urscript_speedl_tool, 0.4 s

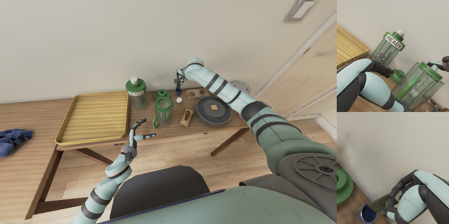R 74 448 531, -4 99 14, -24 -15 96, 0, tips 14 31 90, 16 44 91, 5 37 57. L -82 470 236, 82 9 56, 57 0 -82, 79, tips 13 7 104, 17 -85 106, 3 -85 105. Base. Camera 564, 2 82 57, 100 -2 0

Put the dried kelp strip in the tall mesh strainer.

speedl(in_tool([0.101, -0.112, -0.164, 0.00, -0.04, 0.17]), a=5) # right
rq_move(255) # right
set_thumb([0.000, 0.000, 0.000]) # right
set_index([0.000, 0.000, 0.000]) # right
set_middle([0.000, 0.000, -0.004]) # right
speedl(in_tool([0.000, 0.000, 0.000, 0.00, 0.00, 0.00]), a=5) # left
rq_move(4) # left
set_thumb([0.000, 0.000, 0.000]) # left
set_index([0.000, 0.000, 0.000]) # left
set_middle([0.000, 0.000, 0.000]) # left
set_base([0.000, 0.000, 0.000])
